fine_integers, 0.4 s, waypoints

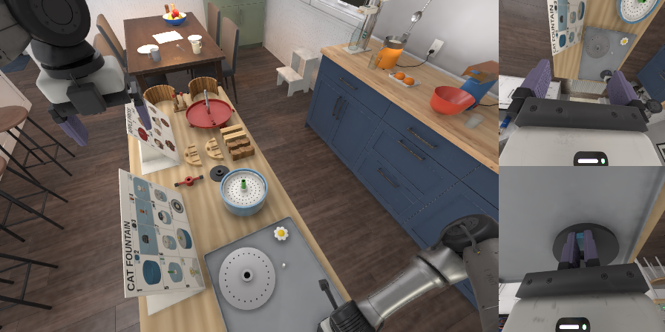R 164 -272 889, 0 0 -100, 6 -100 0, 11. L 588 78 1459, 0 0 -100, 0 -100 0, 94. Base. Camera 231 -29 1699, 59 -24 -77, -38 -92 0
16437,-27218,88932,-31398,-912,52,1078,58782,7769,145865,-31414,-16,1,9400,0,0,0

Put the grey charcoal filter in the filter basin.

18858,-26818,92113,-31395,-842,50,7,58784,7762,145855,-31411,-15,-2,9400,15,0,0
